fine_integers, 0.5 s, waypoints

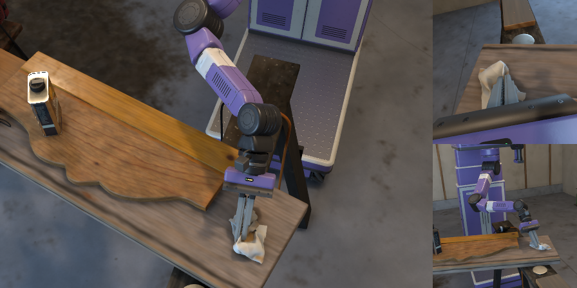R 1037 64 816, 74 8 -67, 10 -99 0, 3. Camera 1563 175 1959, -54 -17 -83, -30 95 0
103703,6362,81640,-28289,-1486,-12561,315

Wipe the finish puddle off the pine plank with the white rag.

103218,6987,81402,-28368,-1470,-12470,501
